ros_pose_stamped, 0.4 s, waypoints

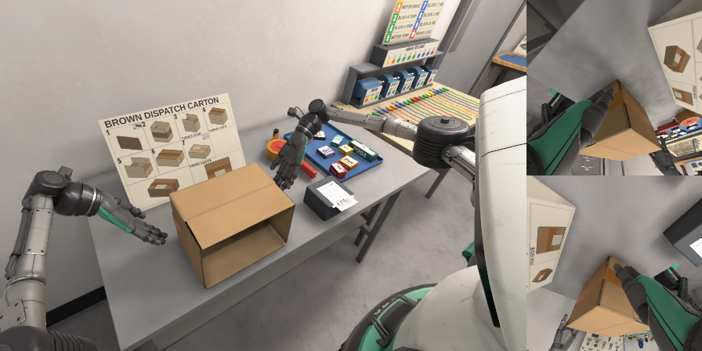R 589 -159 193, 0 100 -6, -20 -6 -98, 26, tips 55 104 75, 27 143 97, 4 147 109, -17 145 97, -40 122 85. L 593 154 197, -2 -100 -6, 19 -6 98, 27, tips 55 -104 74, 27 -144 97, 4 -148 108, -17 -145 98, -39 -123 85. Base. Camera 103 228 692, 59 -46 -66, -56 -82 7
right_pose: {position: {x: 0.5889, y: -0.1585, z: 0.1925}, orientation: {x: -0.724, y: 0.075, z: 0.070, w: 0.683}}
right_gripper: {position: 0.0262}
right_thumb: {thumb_x: 0.0555, thumb_y: 0.1039, thumb_z: 0.0746}
right_index: {index_x: 0.0267, index_y: 0.1434, index_z: 0.0966}
right_middle: {middle_x: 0.0036, middle_y: 0.1468, middle_z: 0.1087}
right_ring: {ring_x: -0.0171, ring_y: 0.1448, ring_z: 0.0969}
right_little: {little_x: -0.0402, little_y: 0.1225, little_z: 0.0854}
left_pose: {position: {x: 0.5926, y: 0.1536, z: 0.1974}, orientation: {x: 0.725, y: 0.060, z: -0.073, w: 0.682}}
left_gripper: {position: 0.0270}
left_thumb: {thumb_x: 0.0552, thumb_y: -0.1037, thumb_z: 0.0743}
left_index: {index_x: 0.0270, index_y: -0.1438, index_z: 0.0966}
left_middle: {middle_x: 0.0042, middle_y: -0.1476, middle_z: 0.1084}
left_ring: {ring_x: -0.0174, ring_y: -0.1447, ring_z: 0.0977}
left_little: {little_x: -0.0394, little_y: -0.1230, little_z: 0.0849}
base: {forward: 0.0000, left: 0.0000, turn_left: 0.000}

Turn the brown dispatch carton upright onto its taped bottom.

right_pose: {position: {x: 0.5861, y: -0.1680, z: 0.1939}, orientation: {x: -0.724, y: 0.066, z: 0.060, w: 0.685}}
right_gripper: {position: 0.0291}
right_thumb: {thumb_x: 0.0557, thumb_y: 0.1037, thumb_z: 0.0748}
right_index: {index_x: 0.0267, index_y: 0.1432, index_z: 0.0968}
right_middle: {middle_x: 0.0042, middle_y: 0.1527, middle_z: 0.1018}
right_little: {little_x: -0.0403, little_y: 0.1228, little_z: 0.0853}
left_pose: {position: {x: 0.5896, y: 0.1638, z: 0.1987}, orientation: {x: 0.724, y: 0.051, z: -0.064, w: 0.685}}
left_gripper: {position: 0.0296}
left_thumb: {thumb_x: 0.0549, thumb_y: -0.1035, thumb_z: 0.0748}
left_index: {index_x: 0.0270, index_y: -0.1437, index_z: 0.0968}
left_middle: {middle_x: 0.0042, middle_y: -0.1531, middle_z: 0.1022}
left_ring: {ring_x: -0.0172, ring_y: -0.1455, ring_z: 0.0969}
left_little: {little_x: -0.0399, little_y: -0.1228, little_z: 0.0853}
base: {forward: 0.0001, left: 0.0000, turn_left: 0.000}
